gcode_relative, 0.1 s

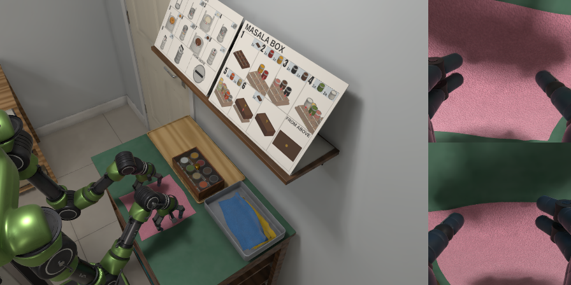R 487 -96 58, 0 0 -100, -100 2 0, 77, tips 0 -48 145, 12 46 147, -12 46 147. L 488 104 58, -1 -1 -100, 100 1 -1, 77, tips 0 48 145, 12 -46 147, -12 -47 147. Base. Camera 227 -842 1343, 37 58 -72, 84 -55 0

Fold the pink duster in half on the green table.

T1 G91 G1 X0.0 Y-0.9 Z-0.1 A0.0 B0.0 C0.0 S77.5
T2 G91 G1 X0.0 Y-0.9 Z0.1 A0.0 B0.0 C0.0 S77.6
M100 (base) 0.0 13.5 0.1
